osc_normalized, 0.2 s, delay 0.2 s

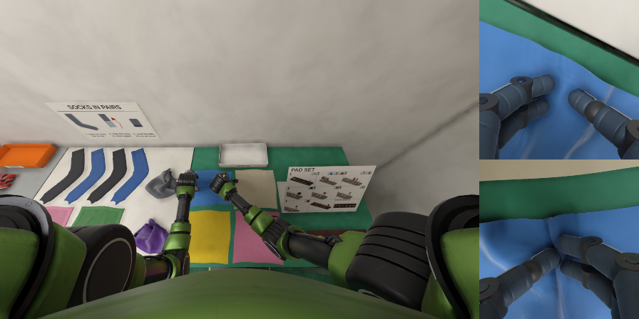R 468 93 815, 0 0 -100, -100 3 0, 0, tips 0 -9 143, 12 7 145, -12 7 145. L 476 269 816, 0 0 -100, 94 34 0, 13, tips 0 17 145, 12 -12 146, -12 -15 146. Base. Head 0 58. Camera 101 1 1729, 53 0 -85, 0 -100 0

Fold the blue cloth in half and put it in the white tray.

[0.001, 0.001, 0.003, 0.000, 0.000, 0.000, 0.57, 0.000, -0.042, 0.004, 0.000, 0.042, 0.004, 0.000, 0.037, 0.004, 0.000, 0.000, 0.000, 0.000, 0.000, 0.000, 1.00, 0.000, 0.013, 0.002, 0.000, -0.017, 0.002, 0.000, -0.013, 0.002, 0.000, 0.000, 0.000, 0.000, 0.000]
